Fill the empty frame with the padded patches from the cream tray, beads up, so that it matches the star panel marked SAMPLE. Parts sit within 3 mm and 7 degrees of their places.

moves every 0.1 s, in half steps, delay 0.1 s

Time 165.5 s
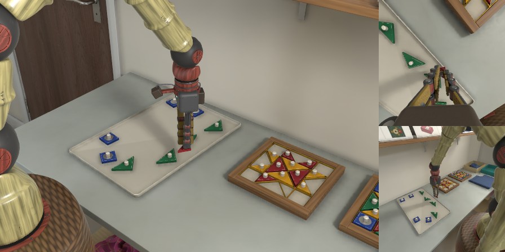C534 R505682506499600501521501402010e451536456

R628490436499468498500
R629494435499468498500
R629498435499468498500
R629502435499468498500
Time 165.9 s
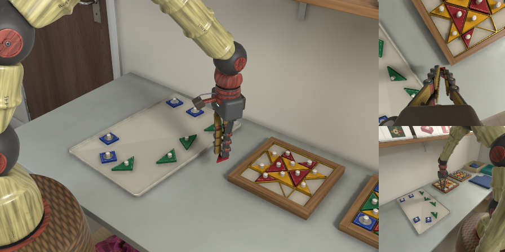C534 R532681493499600501543501410010e465542451

R626504437498468497500
R621506437498468497500
R610510445499470496500
R594512453501474497500
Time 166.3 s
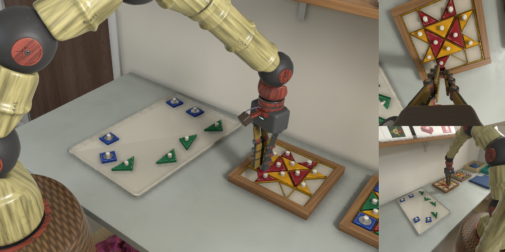C534 R556683481499600500561501421010e478550446

R570512464499480498500
R545510478499486498500
R524506489
hold
